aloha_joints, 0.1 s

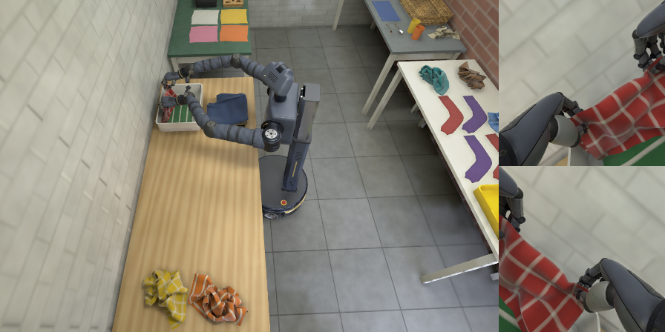R joints 93 32 -103 51 101 -17 -1, 831 -232 144, 46 17 -87, 83 26 48, 0, tips 18 45 122, 20 60 126, 4 58 125, -13 52 122, -28 53 110. L joints 89 -2 -94 52 27 -59 80, 784 -47 145, 49 2 -87, -87 -8 -49, 0, tips 17 -46 120, 21 -61 125, 4 -60 125, -13 -56 122, -28 -58 109. Torso joints 588. Base. Camera 41 1103 1423, 9 -52 -85, -99 -15 -1
[1.555, -0.030, -1.635, 0.914, 0.477, -1.037, 1.405, 0.00, 0.017, -0.046, 0.120, 0.021, -0.061, 0.125, 0.004, -0.060, 0.125, -0.013, -0.056, 0.122, -0.028, -0.058, 0.109, 1.621, 0.555, -1.795, 0.882, 1.768, -0.294, -0.021, 0.00, 0.018, 0.045, 0.122, 0.020, 0.060, 0.126, 0.004, 0.058, 0.125, -0.013, 0.052, 0.122, -0.028, 0.053, 0.110, 0.588, 0.000, 0.000, 0.000]

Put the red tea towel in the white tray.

[1.547, -0.012, -1.637, 0.971, 0.480, -1.072, 1.424, 0.00, 0.018, -0.061, 0.113, 0.020, -0.047, 0.120, 0.004, -0.053, 0.122, -0.013, -0.055, 0.122, -0.028, -0.058, 0.109, 1.672, 0.596, -1.912, 0.978, 1.725, -0.254, 0.107, 0.00, 0.019, 0.064, 0.112, 0.020, 0.041, 0.119, 0.004, 0.051, 0.122, -0.012, 0.052, 0.121, -0.028, 0.053, 0.110, 0.588, 0.000, 0.000, 0.000]
